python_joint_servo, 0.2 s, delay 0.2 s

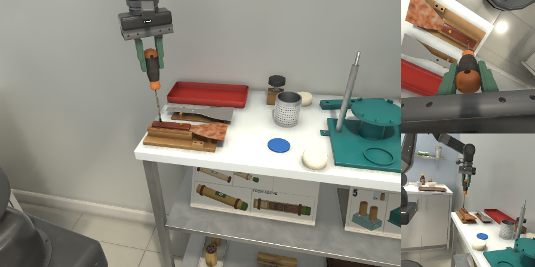R joints -1 26 85 0 68 137, 523 -57 215, 0 0 -100, -69 72 0, 31. Torso joints 489. Base. Camera -61 -446 492, 74 34 -58, 39 -92 -5
arm.servo_j([-0.016, 0.455, 1.490, 0.003, 1.195, 2.391])
arm.gripper.move(0.031)
torso.move(0.489)
base.move(0.000, 0.000, 0.000)

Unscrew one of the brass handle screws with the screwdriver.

arm.servo_j([-0.020, 0.451, 1.502, 0.003, 1.188, 1.480])
arm.gripper.move(0.000)
